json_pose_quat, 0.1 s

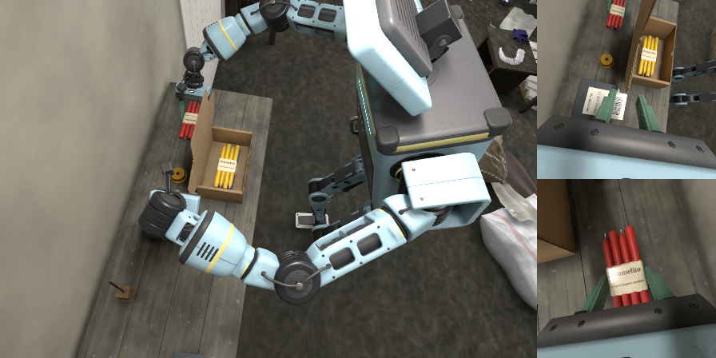R 617 -234 17, 9 51 -86, 99 -17 0, 61. L 594 158 202, -9 -55 -83, -99 17 0, 35. Base. Camera 472 516 1022, -11 -44 -89, -99 4 10
{"right": {"position": [0.617, -0.234, 0.017], "rotation": [0.171, -0.737, -0.620, -0.207], "gripper": 0.061}, "left": {"position": [0.594, 0.158, 0.202], "rotation": [0.224, 0.617, -0.730, 0.189], "gripper": 0.035}, "base": [0.000, 0.000, 0.000]}

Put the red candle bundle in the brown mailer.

{"right": {"position": [0.617, -0.234, 0.028], "rotation": [0.170, -0.737, -0.620, -0.207], "gripper": 0.053}}
